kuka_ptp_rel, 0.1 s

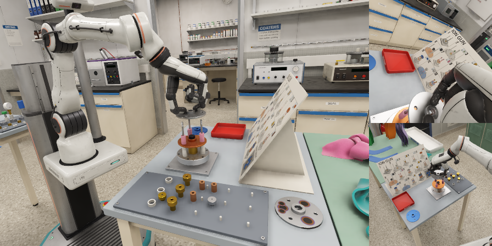R joints -5 10 89 16 74 -89, 618 180 173, 2 4 -100, 47 88 4, 9, tips 25 45 154, 25 89 156, 9 64 89, -15 61 79, -31 60 72. Torso joints 378. Base. Camera 1050 -327 373, -64 70 -33, 75 65 -7

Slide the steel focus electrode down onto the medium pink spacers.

PTP_REL {A1 0.05, A2 0.21, A3 0.14, A4 0.18, A5 -0.12, A6 -0.17}
GRIP(0.0)
